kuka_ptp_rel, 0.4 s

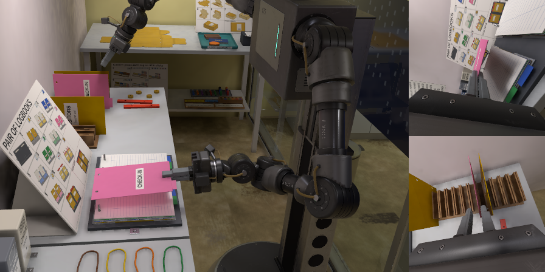R joints 108 56 -123 102 -48 -19 -44, 629 -427 1056, 57 -5 -82, -7 -100 0, 20. L joints 4 39 -67 119 64 -19 -75, 473 242 946, 99 -7 -9, -9 -2 -100, 0. Torso joints 826. Base. Camera 613 1293 1616, -20 -87 -46, -98 20 5

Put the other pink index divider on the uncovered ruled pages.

R: PTP_REL {A1 -1.21, A2 -0.08, A3 -0.15, A4 -0.43, A5 1.18, A6 -0.53, A7 -0.55}
L: PTP_REL {A1 -0.81, A2 0.37, A3 -0.01, A4 -3.77, A5 -0.37, A6 2.66, A7 2.20}
L: GRIP(0.0)
